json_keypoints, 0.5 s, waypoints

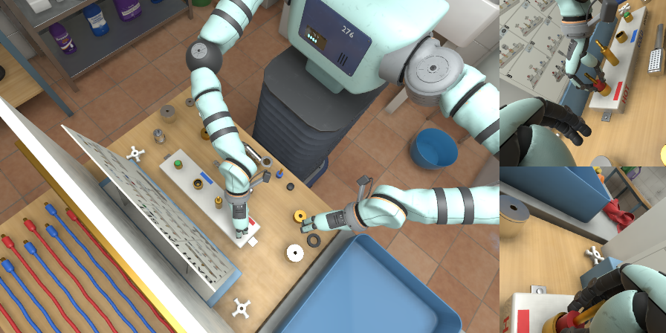R 512 154 70, 0 1 -100, 67 74 1, 13, tips 13 26 104, 21 52 105, 5 52 105. L 387 299 153, 0 0 -100, -84 54 0, 45, tips 12 -10 105, 20 -68 105, 5 -68 105. Base. Camera 653 234 881, -32 -21 -92, -71 70 9
{"right": {"points": [513.0, 152.1, 189.9, 501.2, 141.3, 69.8, 523.7, 165.9, 70.0], "thumb": [13.4, 25.9, 104.5], "index": [20.6, 51.7, 105.3], "middle": [4.9, 51.9, 105.0]}, "left": {"points": [387.4, 298.7, 273.4, 359.4, 316.7, 153.5, 414.6, 281.5, 153.3], "thumb": [12.5, -10.1, 104.8], "index": [20.2, -68.2, 105.2], "middle": [5.5, -68.1, 105.1]}, "base": [0.0, 0.0, 0.000]}

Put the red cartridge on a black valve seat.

{"right": {"points": [513.4, 152.3, 181.8, 505.8, 146.0, 61.8, 519.7, 161.2, 61.9], "thumb": [15.7, 47.8, 96.4], "index": [18.1, 39.3, 100.6], "middle": [4.5, 43.2, 101.1]}, "left": {"points": [387.6, 298.8, 273.4, 359.4, 316.9, 153.5, 414.9, 281.4, 153.2], "thumb": [12.6, -10.2, 104.3], "index": [20.4, -68.8, 105.4], "middle": [5.4, -68.2, 105.0]}, "base": [0.0, -0.1, 0.000]}
